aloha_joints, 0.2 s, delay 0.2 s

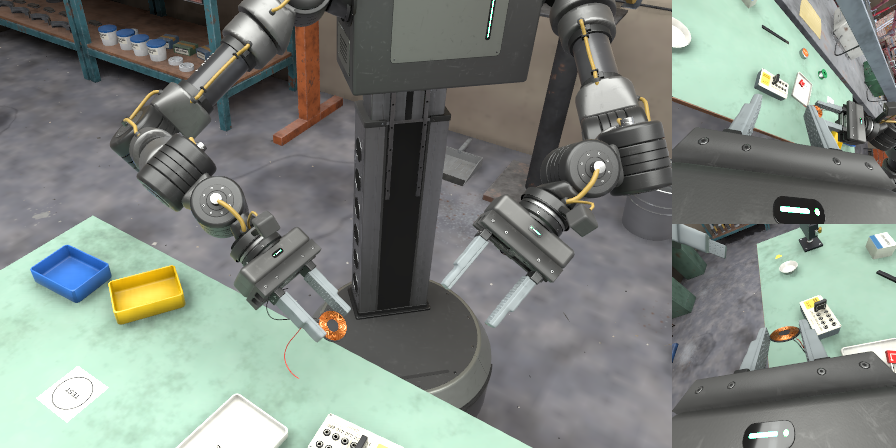R joints 34 51 -21 100 -54 -7 -116, 626 -310 136, 64 59 -48, 67 -75 -3, 42. L joints 60 -6 -30 65 -61 -36 -97, 680 -140 197, 41 -74 -54, -55 -67 50, 60. Torso joints 763. Camera 1167 -398 715, -78 14 -61, 18 98 0
[1.045, -0.113, -0.519, 1.140, -1.067, -0.634, -1.685, 0.54, 0.589, 0.891, -0.373, 1.744, -0.936, -0.119, -2.027, 0.38, 0.763]

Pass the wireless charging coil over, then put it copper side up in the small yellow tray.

[1.050, -0.105, -0.512, 1.140, -1.083, -0.628, -1.678, 0.54, 0.335, 1.140, -0.228, 1.942, -0.893, -0.168, -1.792, 0.33, 0.763]
